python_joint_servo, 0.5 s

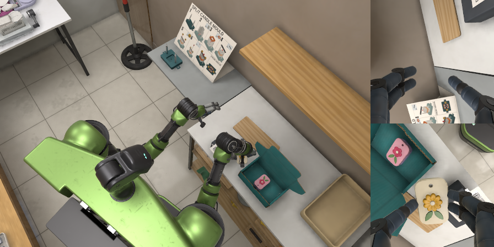R joints -16 11 118 -45 -99 -128, 544 -185 975, 16 -8 -98, -58 80 -16, 47, tips 0 -32 145, 12 32 147, -12 32 146. L joints -13 15 113 -4 -105 -23, 650 69 1016, 78 -38 -49, -33 41 -85, 53, tips 0 36 145, 12 -34 147, -12 -34 147. Torso joints 618. Base. Camera -3 -233 2271, 36 26 -90, 60 -80 1
right.servo_j([-0.284, 0.196, 2.053, -0.779, -1.733, -2.232])
right.gripper.move(0.047)
right.move_thumb(0.000, -0.032, 0.145)
right.move_index(0.012, 0.032, 0.147)
right.move_middle(-0.012, 0.032, 0.146)
left.servo_j([-0.224, 0.261, 1.970, -0.061, -1.837, -0.404])
left.gripper.move(0.053)
left.move_thumb(0.000, 0.036, 0.145)
left.move_index(0.012, -0.034, 0.147)
left.move_middle(-0.012, -0.034, 0.147)
torso.move(0.618)
base.move(0.000, 0.000, 0.000)

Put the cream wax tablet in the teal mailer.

right.servo_j([-0.284, 0.197, 2.052, -0.780, -1.733, -2.232])
right.gripper.move(0.032)
right.move_thumb(0.000, -0.019, 0.142)
right.move_index(0.012, 0.021, 0.145)
right.move_middle(-0.012, 0.022, 0.144)
left.servo_j([-0.223, 0.260, 1.971, -0.060, -1.837, -0.404])
left.move_index(0.012, -0.035, 0.147)
left.move_middle(-0.012, -0.035, 0.147)
base.move(-0.009, -0.014, -0.021)
